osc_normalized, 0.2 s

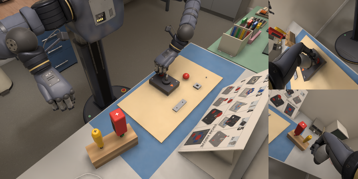R 417 -380 1112, 0 0 -100, 100 0 0, 0, tips 21 44 80, 17 47 124, 7 43 74, -10 40 67, -22 39 60. L 411 84 915, 1 -1 -100, 26 97 0, 0, tips 15 -38 125, 24 -51 125, 6 -49 124, -10 -40 66, -21 -39 59. Base. Camera 819 -462 1585, -48 42 -77, 70 71 -5

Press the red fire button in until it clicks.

[0.000, 0.000, 0.000, 0.000, 0.000, 0.000, 0.99, 0.000, 0.000, 0.000, 0.000, 0.000, 0.000, 0.000, 0.000, 0.000, 0.000, 0.000, 0.000, 0.000, 0.000, 0.000, -0.002, 0.002, -0.023, 0.000, 0.000, 0.000, 1.00, -0.001, -0.010, -0.009, 0.001, 0.010, -0.004, 0.001, 0.003, -0.007, 0.000, 0.000, -0.013, 0.000, 0.000, 0.000, 0.000, 0.000, 0.000]
